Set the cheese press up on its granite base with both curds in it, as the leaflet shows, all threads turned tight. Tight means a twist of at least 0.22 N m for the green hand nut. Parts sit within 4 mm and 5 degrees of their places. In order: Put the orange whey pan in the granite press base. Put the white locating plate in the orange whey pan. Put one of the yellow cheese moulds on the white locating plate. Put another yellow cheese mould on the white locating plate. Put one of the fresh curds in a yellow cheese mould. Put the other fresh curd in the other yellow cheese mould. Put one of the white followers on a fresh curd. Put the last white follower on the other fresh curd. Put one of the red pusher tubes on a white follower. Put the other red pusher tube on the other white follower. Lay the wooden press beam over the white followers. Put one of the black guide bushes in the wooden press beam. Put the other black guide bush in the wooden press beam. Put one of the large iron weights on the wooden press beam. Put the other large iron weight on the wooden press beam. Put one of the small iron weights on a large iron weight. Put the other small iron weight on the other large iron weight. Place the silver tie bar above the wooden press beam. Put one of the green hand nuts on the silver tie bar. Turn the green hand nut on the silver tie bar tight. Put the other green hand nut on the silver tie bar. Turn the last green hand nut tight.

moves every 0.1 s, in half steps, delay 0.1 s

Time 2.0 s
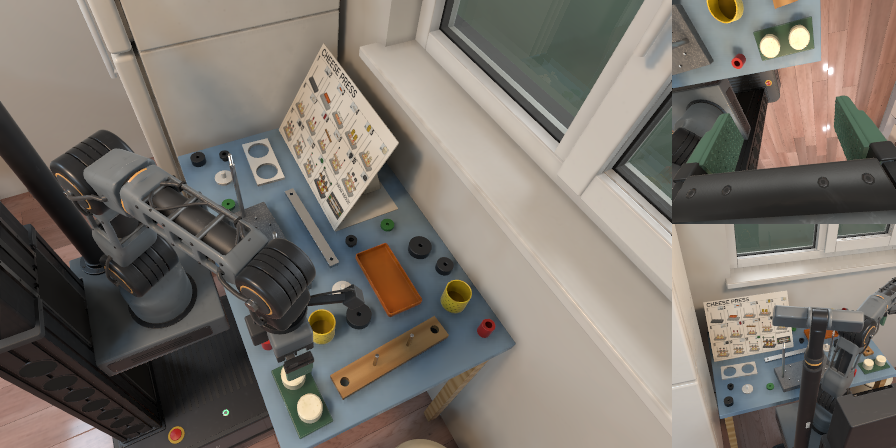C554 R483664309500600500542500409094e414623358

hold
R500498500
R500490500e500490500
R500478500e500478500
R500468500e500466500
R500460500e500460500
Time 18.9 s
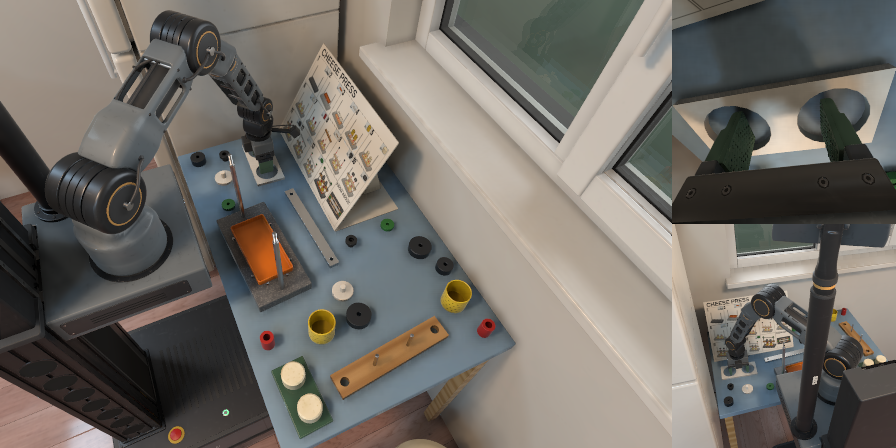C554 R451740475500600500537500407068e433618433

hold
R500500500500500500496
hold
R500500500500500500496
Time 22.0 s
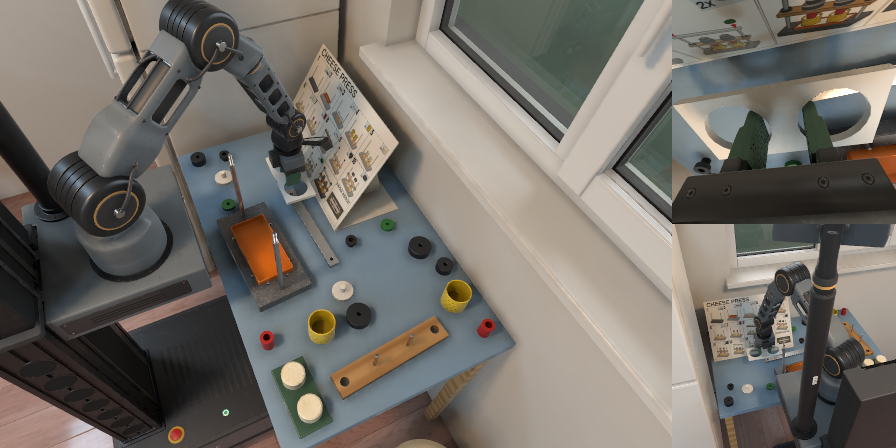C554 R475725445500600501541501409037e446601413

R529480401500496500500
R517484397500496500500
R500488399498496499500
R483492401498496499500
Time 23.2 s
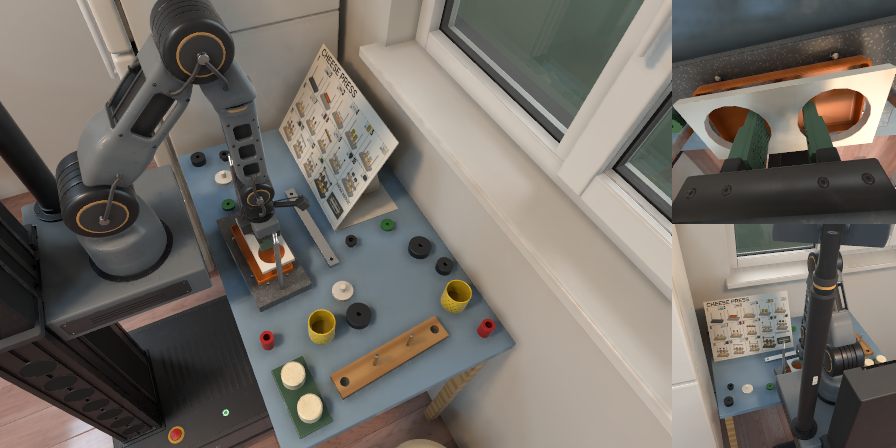C554 R460722394500600500548500412037e450588389

hold
hold
R501516503
R501530503
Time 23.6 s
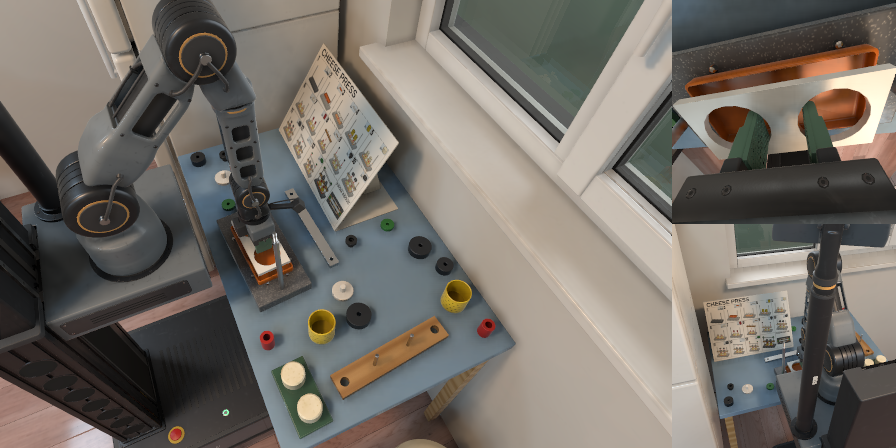C554 R459723394500600500548500412037e451588390

R501532503
R500524500
R500518500
R500516500
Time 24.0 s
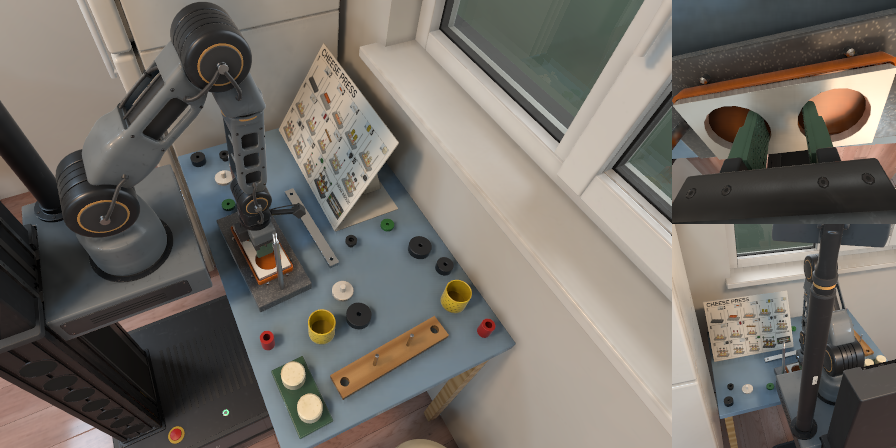C554 R458730394500600500548500413037e456595393

R500510500500498500500
hold
hold
R500500500500500500540
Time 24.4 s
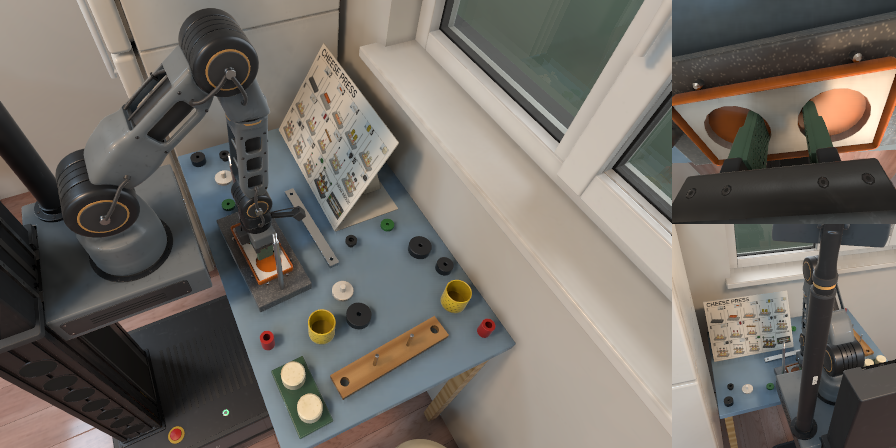C554 R458731394500600500549500413037e457596393

R500500500500500500540
R500500500500500500540
R500500500500500500540
R500500500500500500534
hold
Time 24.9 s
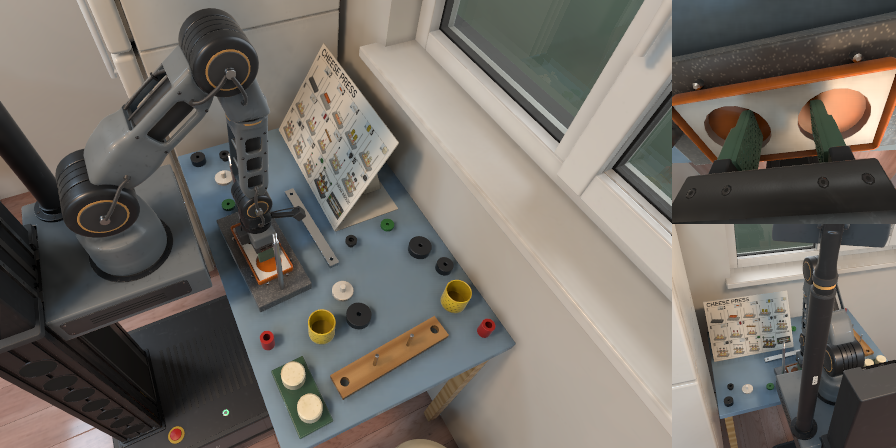C554 R458731394500600500549500413060e457596393

hold
hold
R500496500
R500480500
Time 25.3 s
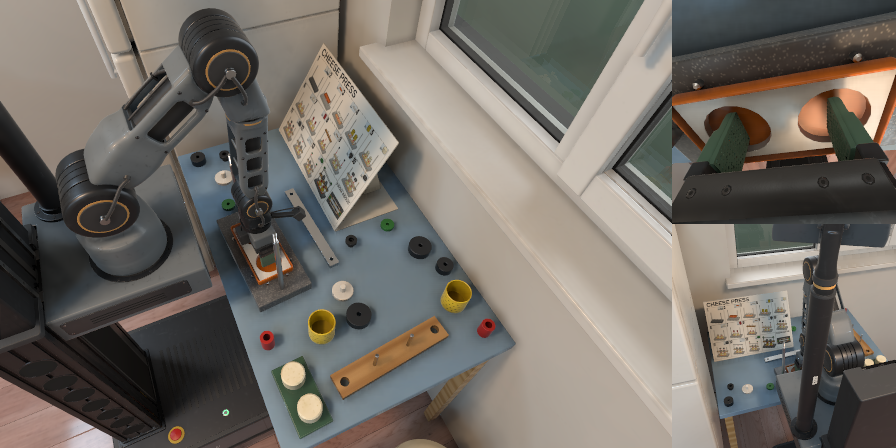C554 R458731394500600500549500413081e457596393

R503462502
R517444503
R532430504
R547424499
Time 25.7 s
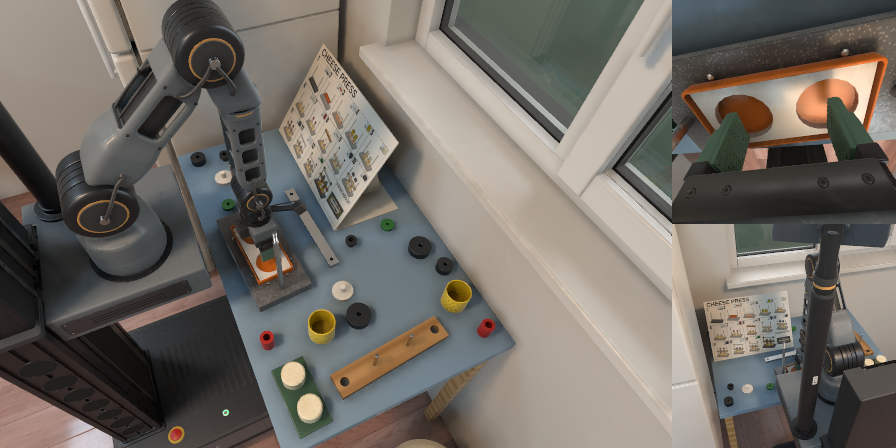C554 R460724394500600500549500413081e452589390

R558422491
R563426478
R564430468
R563438453
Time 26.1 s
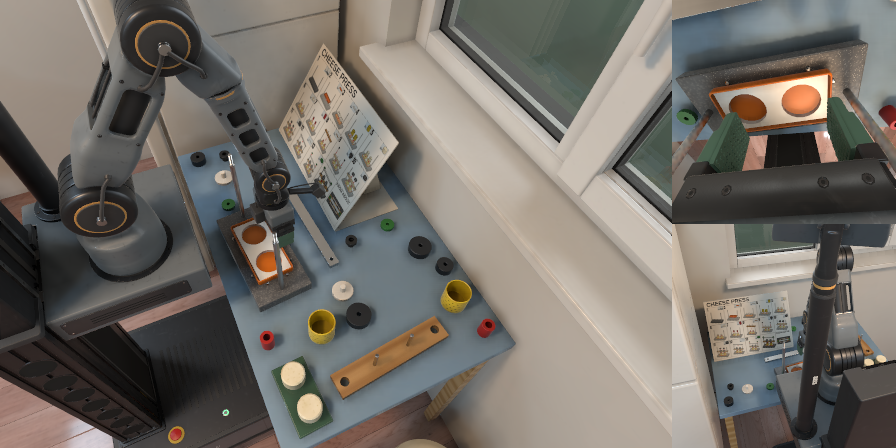C554 R471708393500600500549500413081e441579381

R560446440500500500500
R555458428
R551470419
R544488410
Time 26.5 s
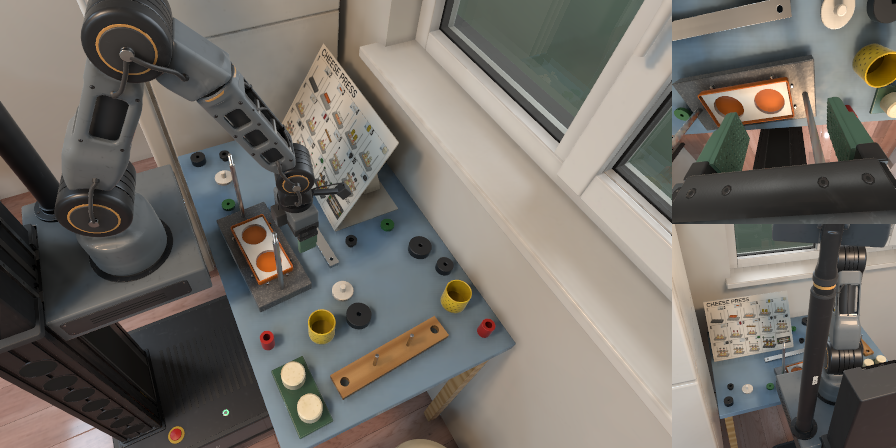C554 R484696381500600501549501413081e437575372

R539504407
R533522406
R526538409
R519558419
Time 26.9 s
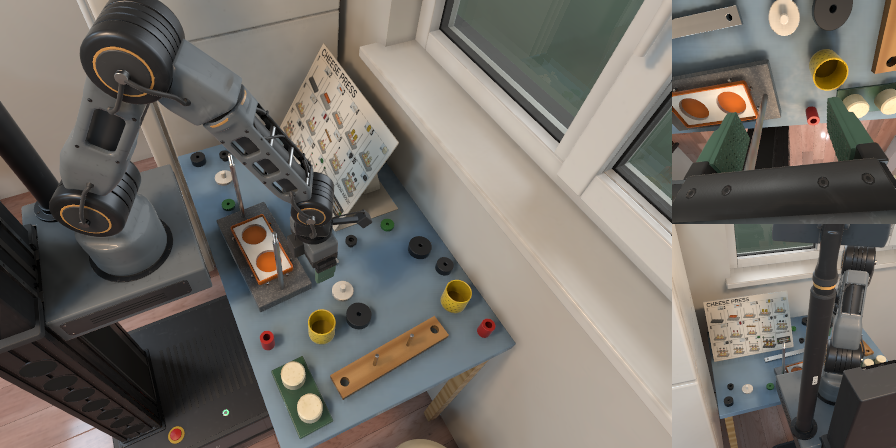C554 R493696361500600501549501413081e442578364

R514572432
R510586450
R505590466
R502574480
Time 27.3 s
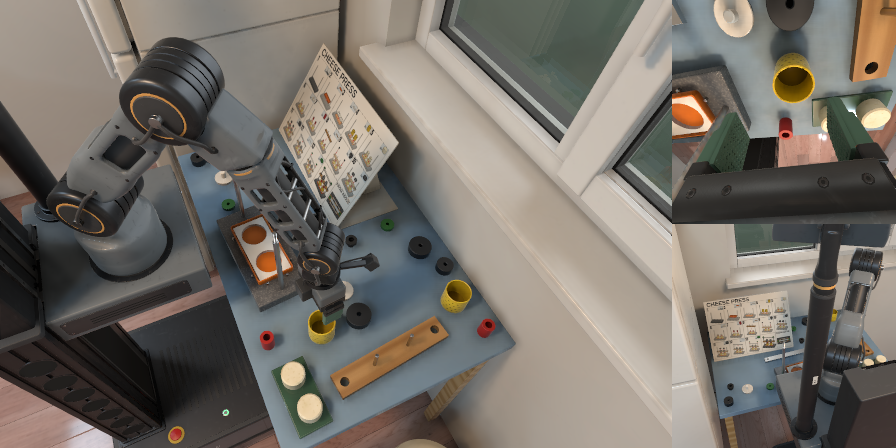C554 R496710347500600501549501413081e453587355

R500552491
R501528498
hold
hold
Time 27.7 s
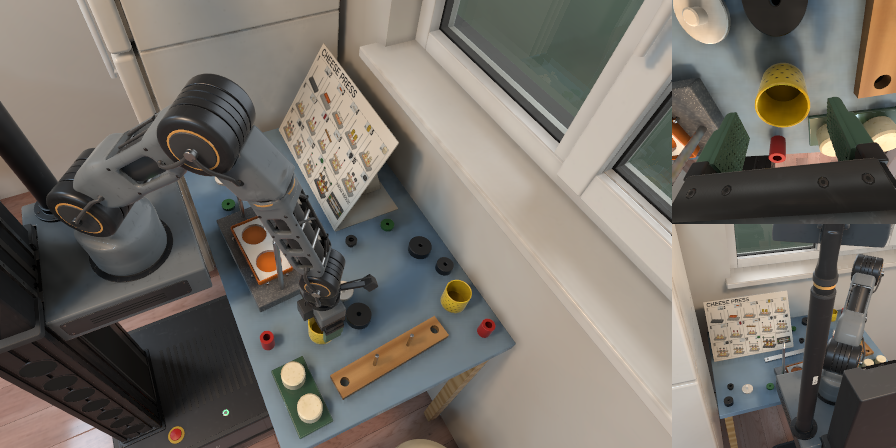C554 R496722344500600500549500413081e461595352

hold
R499514502500502500500
R498528503
R499538502
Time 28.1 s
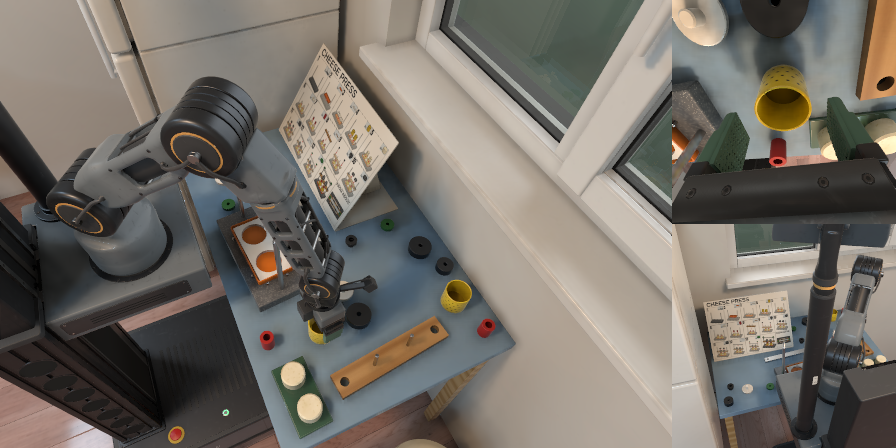C554 R496724344500600500548500412081e461596352

R502540501
R500534500
R500524500
R500512500
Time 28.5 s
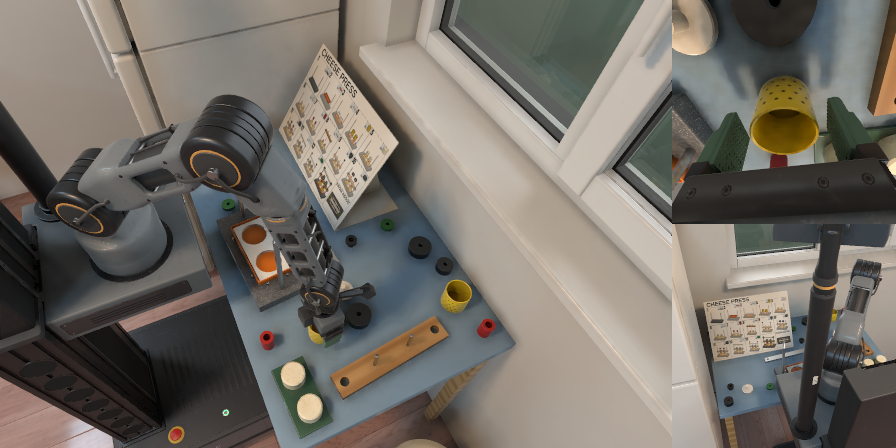C554 R496731345500600500548500412081e465602351

hold
hold
R500500500501500498460
R500500500500500500460
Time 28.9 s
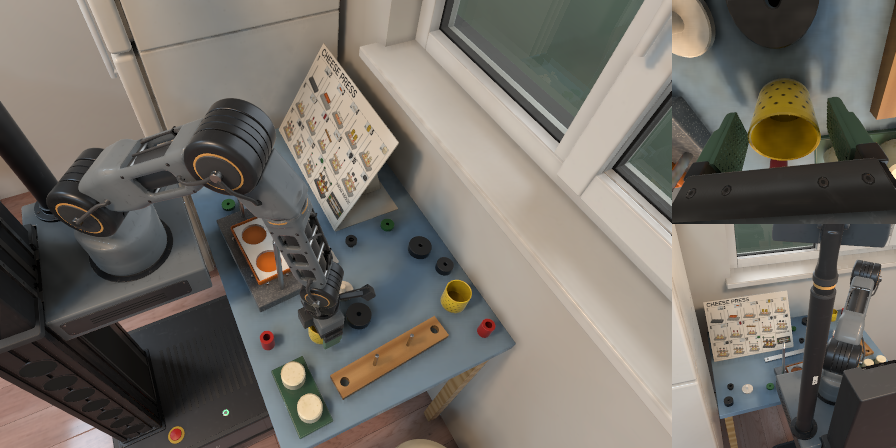C554 R496732345500600500548500412081e466603351

R500500500500500500460
R500500500500500500460
R500500500500500500460
R500500500500500500490
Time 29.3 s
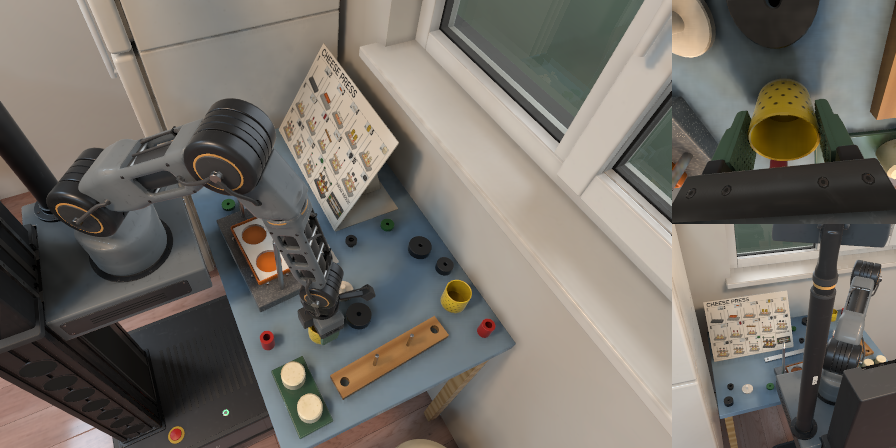C554 R496732344500600501548500412059e466603351

R500496500500500500490
R500478500500500500490
R499454502
R499426506
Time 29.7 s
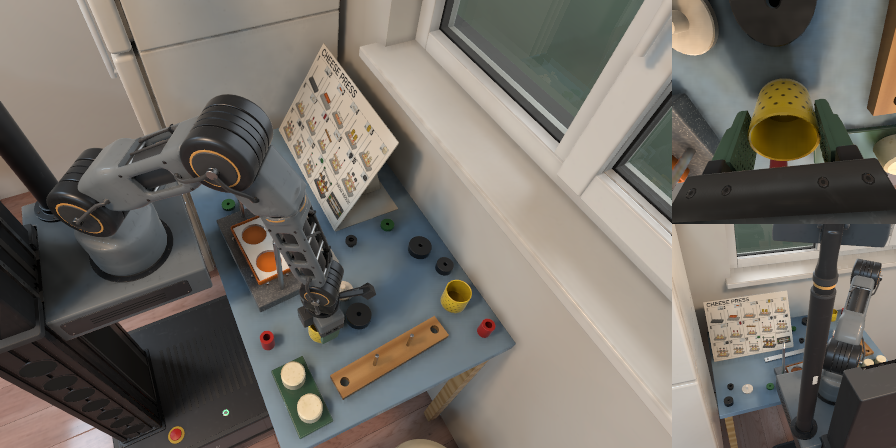C554 R496728345500600500548500412059e464599352

R498408512
R498400524
R495402536500504500500
R493410553500506500500
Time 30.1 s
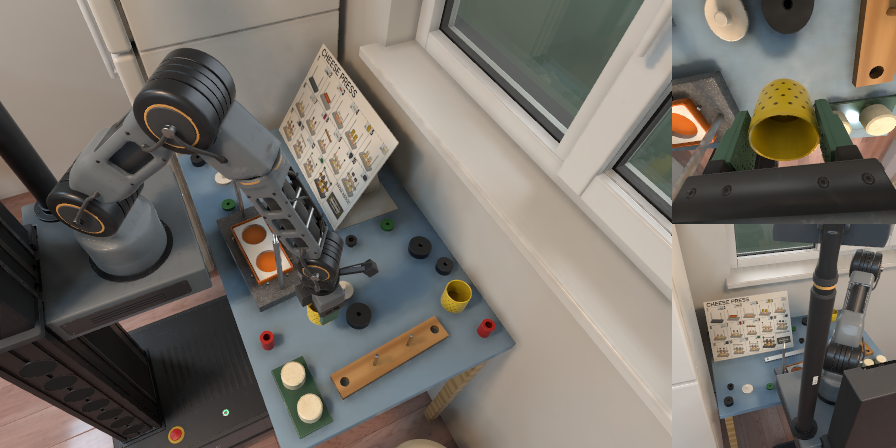C554 R496710348501600500548500412059e455588355

R489422567502510501500
R484438581501512503500
R479456589501514503500
R471480596502514501500
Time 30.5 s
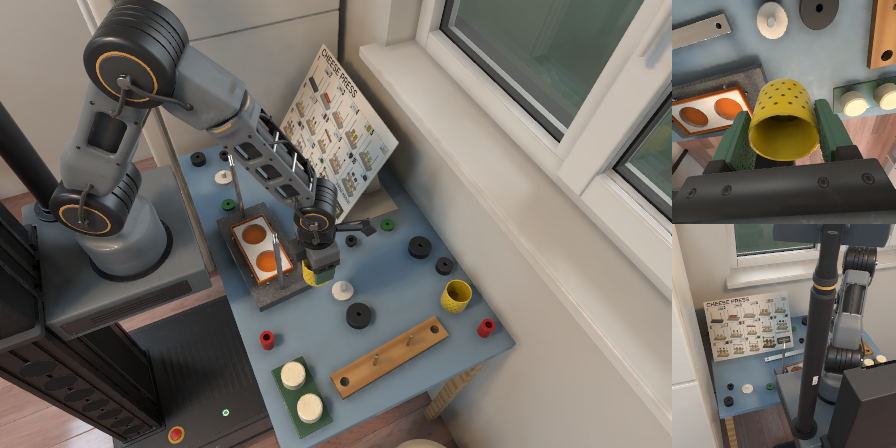C554 R493694363500600500541500409059e442578364

R462500598502516501500
R451522590502516501500
R442540577500514500500
R433556554500512500500
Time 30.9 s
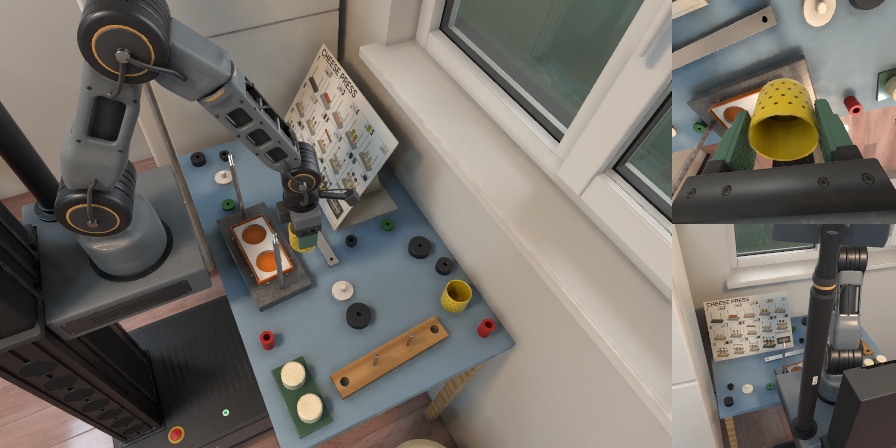C554 R484695383500600500531500405059e437575372

R426568529502512501500
R427572502
R434570486
R454560480
